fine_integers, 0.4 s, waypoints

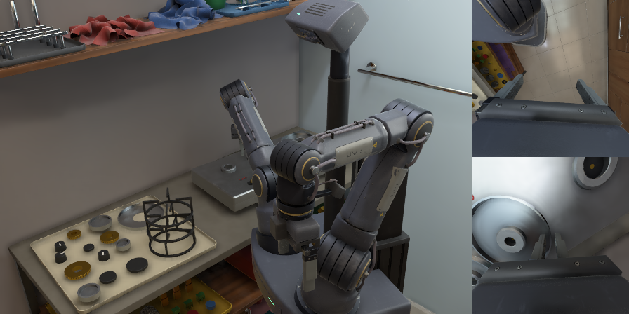R -28 -753 899, 0 0 -100, 95 -30 0, 19. L 217 305 1169, 0 0 -100, 0 100 0, 110. Base. Camera 531 1015 1781, -25 -86 -44, -95 30 -5
-2821,-75320,89940,-25343,-18532,35,1877,21730,30528,116879,0,-31409,-14,11000,0,0,0

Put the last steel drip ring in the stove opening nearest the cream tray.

736,-73842,93157,-25335,-18519,114,2577,21725,30556,116877,-1,-31409,5,11000,97,14,-8
